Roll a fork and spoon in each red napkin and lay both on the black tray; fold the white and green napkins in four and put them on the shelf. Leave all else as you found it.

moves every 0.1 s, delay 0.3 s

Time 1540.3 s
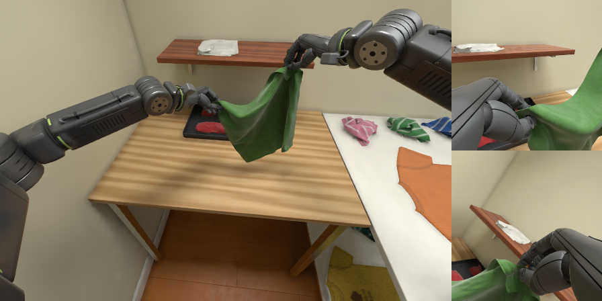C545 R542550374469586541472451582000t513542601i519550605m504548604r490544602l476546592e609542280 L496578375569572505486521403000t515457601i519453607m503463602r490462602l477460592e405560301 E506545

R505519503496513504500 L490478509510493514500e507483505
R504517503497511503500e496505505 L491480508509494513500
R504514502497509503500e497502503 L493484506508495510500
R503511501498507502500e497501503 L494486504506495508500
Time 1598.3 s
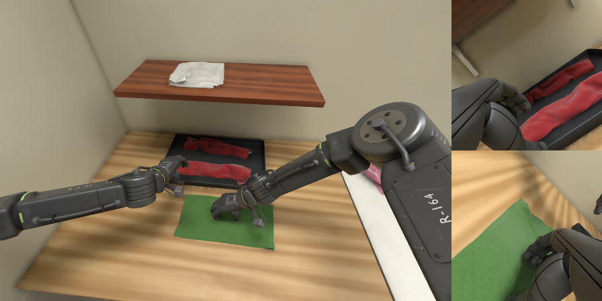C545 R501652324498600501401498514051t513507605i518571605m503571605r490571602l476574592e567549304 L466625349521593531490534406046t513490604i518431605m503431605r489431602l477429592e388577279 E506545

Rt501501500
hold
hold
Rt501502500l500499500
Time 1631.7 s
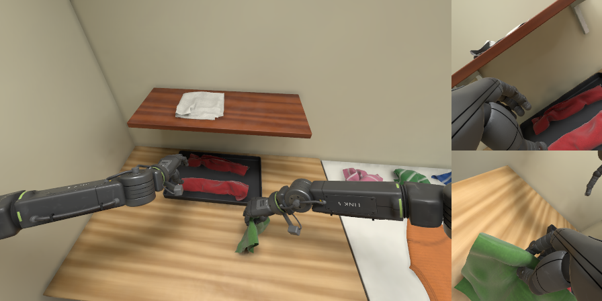C544 R524651320497600500402497520000t516542600i522550605m503545604r489543603l477545592e603571285 L466623349521593531490534406046t513490604i518431605m503431605r489431602l477429592e388576279 E506545

hold
hold
hold
L500498498
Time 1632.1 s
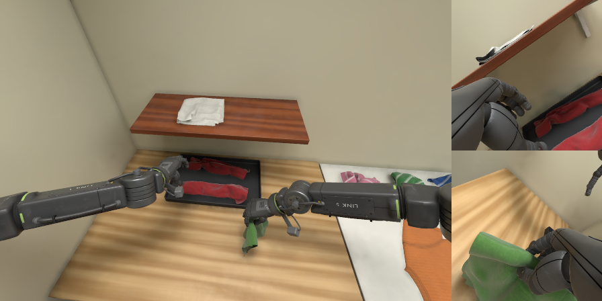C544 R524653320497600500402497520000t516542600i522550605m503545604r489543603l477545592e603572285 L466625349521593531490534406046t513490604i518431605m503431605r489431602l477429592e388577279 E506545

hold
hold
hold
hold
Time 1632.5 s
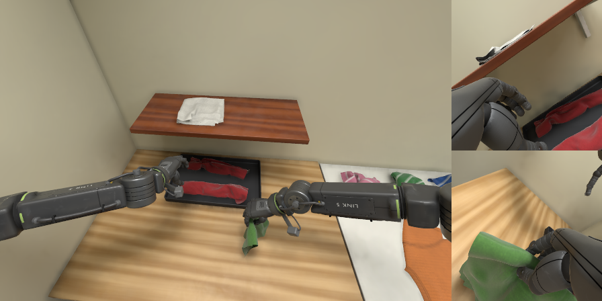C544 R524653320497600500402497520000t516542600i522550605m503545604r489543603l477545592e603572285 L466625349521593531490534406046t513490604i518431605m503431605r489431602l477429592e388577279 E506545

hold
hold
hold
hold
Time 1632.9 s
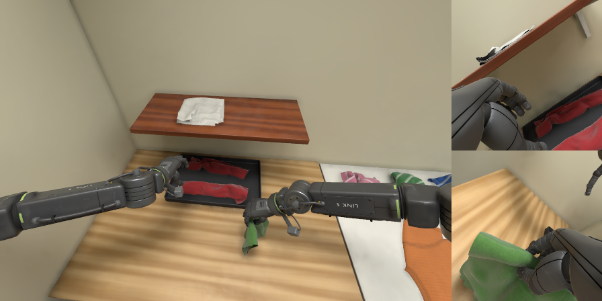C544 R524653320497600500402497520000t516542600i522550605m503545604r489543603l477545592e603572285 L466625349521593531490534406046t513490604i518431605m503431605r489431602l477429592e388577279 E506545

hold
R500499498e493486510
Re487471518
Re481462523
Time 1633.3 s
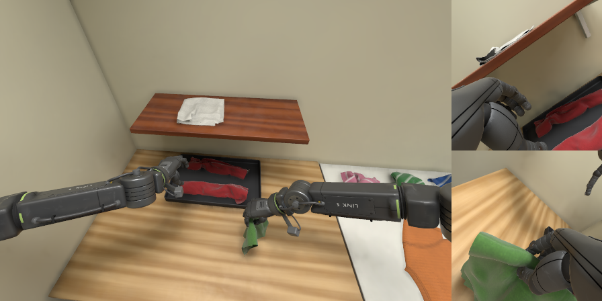C544 R524653320497600500402497520000t516542600i522550605m503545604r489543603l477545592e603572285 L466625349521593531490534406046t513490604i518431605m503431605r489431602l477429592e388577279 E506545

Re479465521
Re480471517
Re484480512
R501499499e487485509
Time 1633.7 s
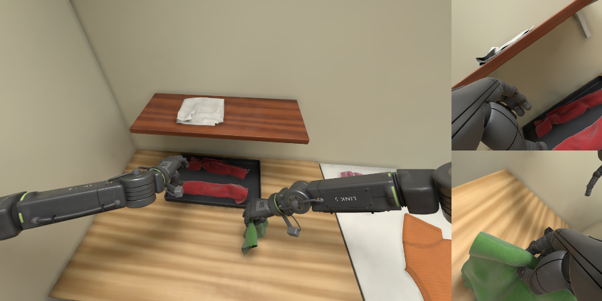C545 R523653320496600501402496519000t516542600i522550605m503545604r489543603l477545592e598561291 L466624349521593531490534406046t513490604i518431605m503431605r489431602l477429592e388577279 E506545

Re491490506
hold
Re494495504
hold
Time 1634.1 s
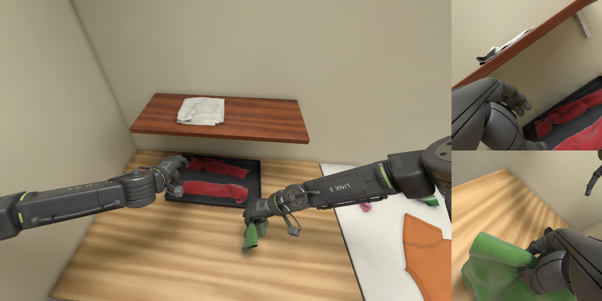C544 R524652320497600501402497520000t516542600i522550605m503545604r489543603l477545592e593554295 L466624349521593531490534406046t513490604i518431605m503431605r489431602l477429592e388577279 E506545

Re492494504 Le500499501
hold
Re493494504 Le500501501
hold
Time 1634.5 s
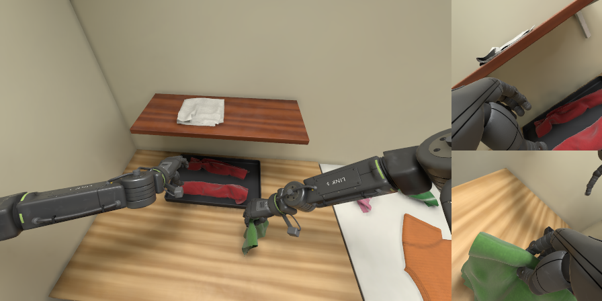C544 R524653320497600500402497520000t516542600i522550605m503545604r489543603l477545592e591554296 L466625349521593531490534406046t513490604i518431605m503431605r489431602l477429592e388577279 E506545

Re492494504 Le501501501
R501497499500501500500
R501491500500504500500
R501485501500507501500
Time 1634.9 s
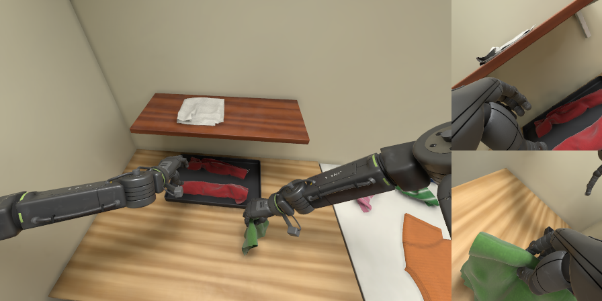C545 R524653320497600500402497520000t516542600i522550605m503545604r489543603l477545592e589551297 L466625349521593531490534406046t513490604i518431605m503431605r489431602l477429592e388577279 E506545

R501479501499510502500
R502474502499511502500
R502471503499513502500
R502469504500514502500
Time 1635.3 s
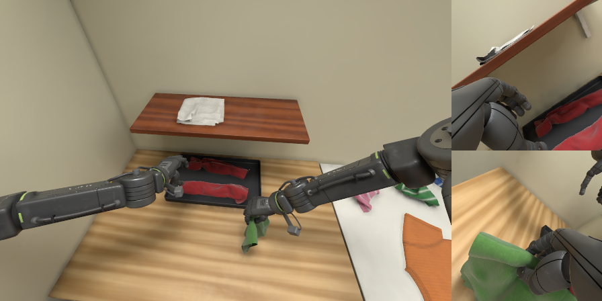C545 R524648321496600500404496526000t516542600i522550605m503545604r489543603l477545592e590548296 L466624349521593531490534406046t513490604i518431605m503431605r489431602l477429592e388577279 E506545

R501468504500515503500
R501468503500515503500
R502468504500515503500t501522486l500499500
R503469504500515502500
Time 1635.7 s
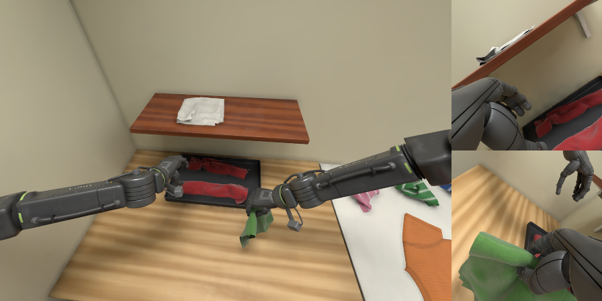C544 R524638322493600501409494542000t516542600i522550605m503545604r489543603l477545592e595542292 L466624349521593531490534406046t513490604i518431605m503431605r489431602l477429592e388577279 E506545

R502470504500515502500
R502470504500515502500e514494487
R502470505501515503500e514496487
R503470506501515503500i494479491e512495488
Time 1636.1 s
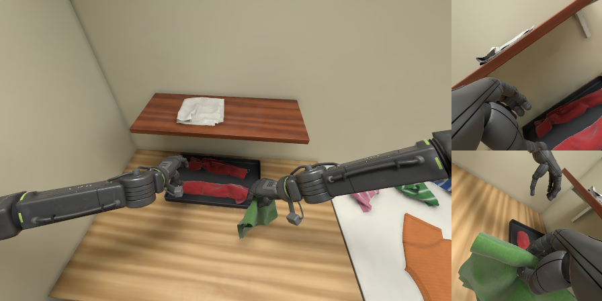C544 R525629324491600502417491556000t516543600i522550605m503545604r489543603l477544592e599539289 L466624349521593531490534406046t513490604i518431605m503431605r489431602l477429592e388577279 E506545

R503469506501515503500e510495489
R503470506501515503500m501493497e511499489
R503470507501515503500t502522485r500499500e510501490
R503472508501515502500
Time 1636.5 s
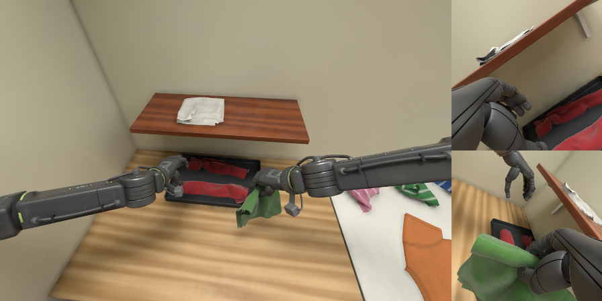C544 R525617327488599505431488571000t515543600i520551606m503545604r489543603l477544592e605536283 L466624349521593531490534406046t513490604i518431605m503431605r489431602l477429592e388577279 E506545

R503473509501516502500i498477490
R503474510502516502500
R503475511502517502500i498477490
R504476514502517501500t503523485
